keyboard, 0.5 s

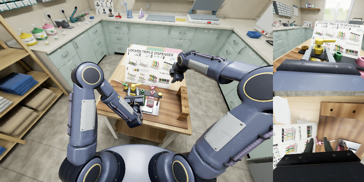R 253 469 504, 4 93 36, -3 36 -93, 34. L -23 507 438, -5 4 100, 100 0 5, 42. Base. Camera 673, 0 77 64, 100 0 0

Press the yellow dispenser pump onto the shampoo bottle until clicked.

L> d1 r15 s34 k2 q2 l2
